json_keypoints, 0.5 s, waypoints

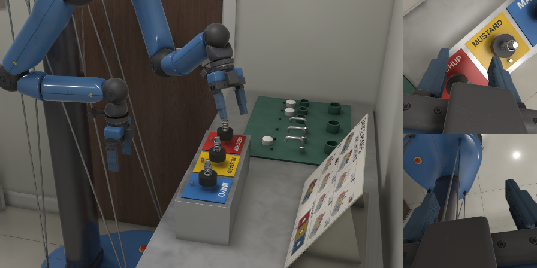R 162 -215 92, 0 0 -100, -1 -100 0, 94. L 492 -147 257, 32 -36 -87, -75 -67 0, 56. Base. Camera 736 -1519 925, -21 86 -47, 97 24 1
{"right": {"points": [162.1, -214.3, 211.7, 162.5, -157.5, 91.6, 162.0, -271.5, 91.9]}, "left": {"points": [453.0, -103.6, 361.6, 463.3, -172.3, 256.6, 520.1, -121.7, 256.6]}, "base": [0.0, 0.0, 0.000]}

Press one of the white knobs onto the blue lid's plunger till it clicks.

{"right": {"points": [161.9, -214.6, 211.9, 162.3, -157.9, 91.8, 161.7, -271.9, 92.1]}, "left": {"points": [475.9, 10.8, 304.2, 516.4, -41.0, 196.9, 538.1, 31.9, 196.8]}, "base": [-0.1, -0.1, 0.000]}
